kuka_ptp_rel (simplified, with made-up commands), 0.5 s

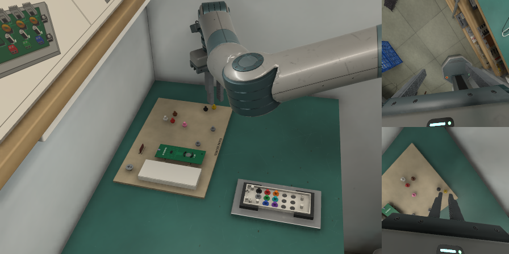R joints 74 39 104 94 103 87 -22, 159 -794 55, -1 0 -100, -92 39 1, 20. L joints 107 40 -82 132 113 -95 93, 414 155 324, 0 0 -100, 0 -100 0, 128. Torso joints 717. Base. Camera 921 -188 785, -55 -52 -65, -65 76 -5

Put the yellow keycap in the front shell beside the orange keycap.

R: PTP_REL {A1 -0.28, A2 0.20, A3 0.48, A4 -0.65, A5 -0.09, A6 -0.15, A7 0.31}
